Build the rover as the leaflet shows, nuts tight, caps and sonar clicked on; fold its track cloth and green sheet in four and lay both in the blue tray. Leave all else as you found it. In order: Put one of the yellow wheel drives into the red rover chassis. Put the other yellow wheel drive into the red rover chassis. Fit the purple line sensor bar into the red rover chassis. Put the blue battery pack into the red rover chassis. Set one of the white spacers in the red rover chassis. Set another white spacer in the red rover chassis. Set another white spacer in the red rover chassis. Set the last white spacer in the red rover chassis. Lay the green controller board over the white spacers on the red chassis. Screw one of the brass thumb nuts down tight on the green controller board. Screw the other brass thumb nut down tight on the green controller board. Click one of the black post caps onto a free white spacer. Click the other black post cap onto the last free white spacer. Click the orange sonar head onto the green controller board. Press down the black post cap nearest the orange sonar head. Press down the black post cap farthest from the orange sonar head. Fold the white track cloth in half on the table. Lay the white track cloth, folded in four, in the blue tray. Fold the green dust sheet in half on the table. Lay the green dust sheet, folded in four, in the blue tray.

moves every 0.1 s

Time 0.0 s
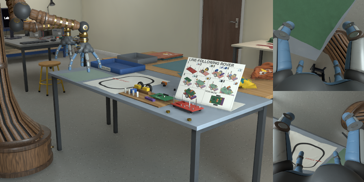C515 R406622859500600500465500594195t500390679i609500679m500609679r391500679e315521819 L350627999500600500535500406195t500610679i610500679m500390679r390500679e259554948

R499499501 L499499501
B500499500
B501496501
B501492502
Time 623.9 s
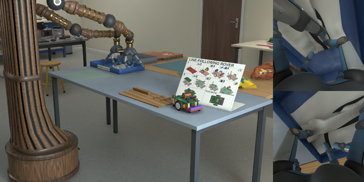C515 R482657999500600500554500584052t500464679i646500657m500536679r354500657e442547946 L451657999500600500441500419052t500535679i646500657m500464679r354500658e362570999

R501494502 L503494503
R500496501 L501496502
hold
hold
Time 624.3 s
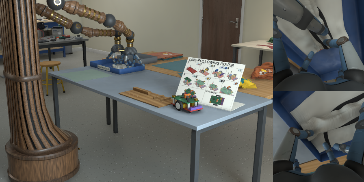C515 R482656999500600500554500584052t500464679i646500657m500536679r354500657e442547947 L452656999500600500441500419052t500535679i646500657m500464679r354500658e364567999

R498498500 L497499499
hold
hold
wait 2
L497498499
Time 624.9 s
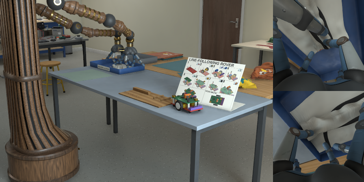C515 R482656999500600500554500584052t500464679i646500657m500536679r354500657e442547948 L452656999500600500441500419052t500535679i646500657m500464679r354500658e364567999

hold
hold
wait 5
R496499497 L496499497
R494499496 L494499496
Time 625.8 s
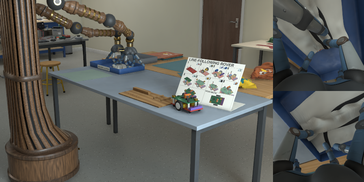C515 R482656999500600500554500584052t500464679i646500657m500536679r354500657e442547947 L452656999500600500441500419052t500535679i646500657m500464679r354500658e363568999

R493499494 L493499495
R492500493 L493499495
R493501494e500500500 L494502496
R495502496 L496502498
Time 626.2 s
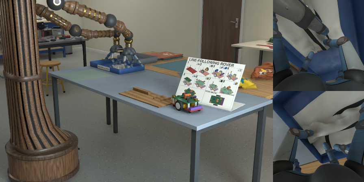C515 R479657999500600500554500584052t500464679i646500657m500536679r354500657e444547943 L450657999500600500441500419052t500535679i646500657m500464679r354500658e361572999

R497502498 L497503499
R497504499 L499505500
R498506500 L500506501
R499507500 L500506502
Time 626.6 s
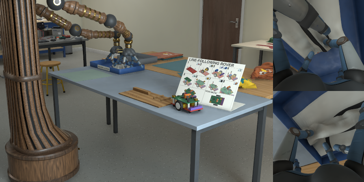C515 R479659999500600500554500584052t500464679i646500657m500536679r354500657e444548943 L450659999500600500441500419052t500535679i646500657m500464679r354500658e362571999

R500507501 L501506502
R501506502 L501506502
R500505502 L500505502
R500503501 L500503501
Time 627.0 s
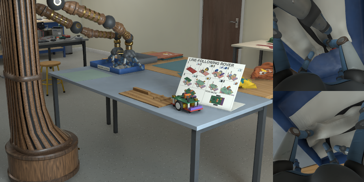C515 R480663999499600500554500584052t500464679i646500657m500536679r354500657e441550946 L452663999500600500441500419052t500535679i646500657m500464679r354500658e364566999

R500501500 L498500500
hold
hold
hold
Lt500501500
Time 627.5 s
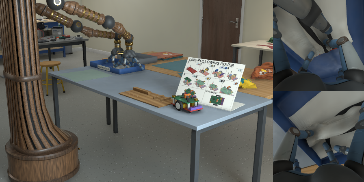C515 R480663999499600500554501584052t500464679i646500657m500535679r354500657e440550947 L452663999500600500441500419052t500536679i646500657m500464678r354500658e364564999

Rm499500501
hold
Lm499500501
hold
Rt500494500m500506500 L496499498t500507500m499494501
R497501498t500489500m499512500 L495500497500501500500t500514500m499486501
R496501497t500488500m499513500 L494500496500502500500t500514500m500485500
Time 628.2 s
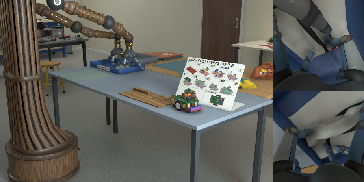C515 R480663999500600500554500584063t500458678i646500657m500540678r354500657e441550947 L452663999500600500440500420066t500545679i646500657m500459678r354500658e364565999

R496500496500501500500t500490501m500512501 L493499495t500511500m500485501
R497499497t500494501 L494499496500502500500m500488501
R497499497500501500500t500500501i499500501m500500501 L494499496t500504500m500495500
R497500497t500508498i496500504m500490498r503500502 L495499497500501500500t500493499i497500503m500510498r503500502
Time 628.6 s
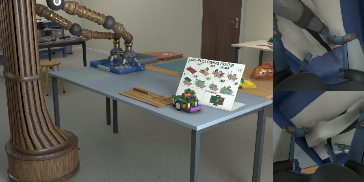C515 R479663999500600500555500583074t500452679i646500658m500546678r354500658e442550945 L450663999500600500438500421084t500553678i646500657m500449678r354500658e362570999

Rt500515495i493500506m500481494r506500505 Lt500483496i493500506m500525493r507500506
Rt500516494i492500506m500478492r507500506 Lt500476492i493500506m500535487r508500506
Rt500508498i492500506m500488496r508500506 Lt500481493i492500506r508500506
Rt500490504i507500494m500515505r495500496 Lt500492498i492500506m500510497r508500506
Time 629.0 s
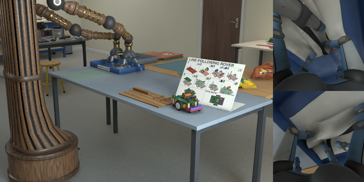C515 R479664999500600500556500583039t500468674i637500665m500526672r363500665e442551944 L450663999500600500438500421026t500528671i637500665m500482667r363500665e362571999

Rm500519507 Lt500502503i492500506m500495505r508500505
Lt500506505i492500505m500490508r508500505
R498498499t500495502m500507502 Lt500504504i492500505r508500505
R498498499 Lt500499502i492500505m500498504r508500505
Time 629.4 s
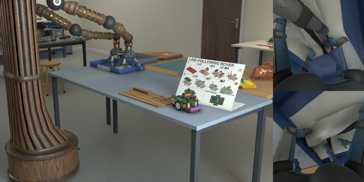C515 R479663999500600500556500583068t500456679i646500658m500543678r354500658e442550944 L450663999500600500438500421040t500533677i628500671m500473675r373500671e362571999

Rm500504502 Lt500492499i495500503m500508499
Rt500498500m500504501 Lt500484494m500520492r503500501
Lt500488496i497500501m500516494r504500502
Rt500499500m501503501 Lt500498500i496500502m500503500r505500503
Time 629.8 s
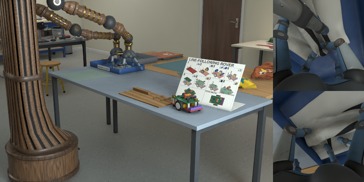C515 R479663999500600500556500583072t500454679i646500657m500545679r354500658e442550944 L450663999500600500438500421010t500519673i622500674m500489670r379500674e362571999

Lt500505504i495500502m500493505r505500503
Li496500502m500492505
Lt500504503i501500500m500494504r498500499
Rt500501501 Li506500497m500496503r493500496
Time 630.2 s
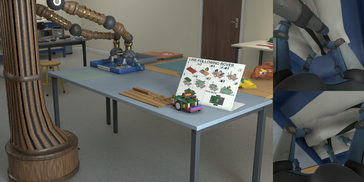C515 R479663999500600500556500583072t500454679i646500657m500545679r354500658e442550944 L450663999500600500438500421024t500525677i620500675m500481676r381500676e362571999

Li510500494r489500494
Rt500501500 Li510500494r489500493
Li509500495r491500494
Lt500501501i506500496m500498501r493500496
